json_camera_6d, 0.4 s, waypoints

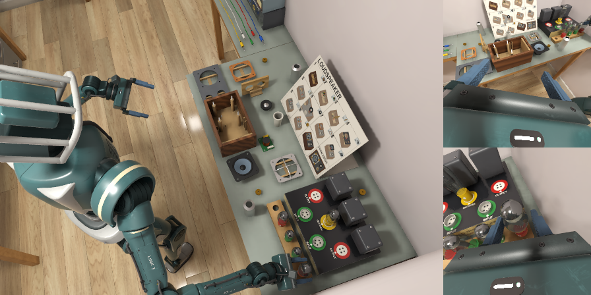R 291 427 1166, 86 11 49, 15 88 -45, 56. L -282 -179 1289, 92 21 34, -14 96 -23, 110. Base. Camera 1351, -9 -44 -89
{"right": {"position": [0.291, 0.427, 1.166], "rotation": [0.482, -0.463, -0.743, 0.146, 0.879, -0.453], "gripper": 0.056}, "left": {"position": [-0.282, -0.179, 1.289], "rotation": [0.374, -0.162, -0.913, -0.140, 0.963, -0.228], "gripper": 0.110}, "base": [0.000, 0.000, 0.000]}

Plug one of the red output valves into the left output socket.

{"right": {"position": [0.291, 0.427, 1.166], "rotation": [0.479, -0.459, -0.748, 0.145, 0.882, -0.448], "gripper": 0.023}, "left": {"position": [-0.282, -0.179, 1.289], "rotation": [0.374, -0.162, -0.913, -0.140, 0.963, -0.228], "gripper": 0.110}, "base": [0.000, 0.000, 0.000]}
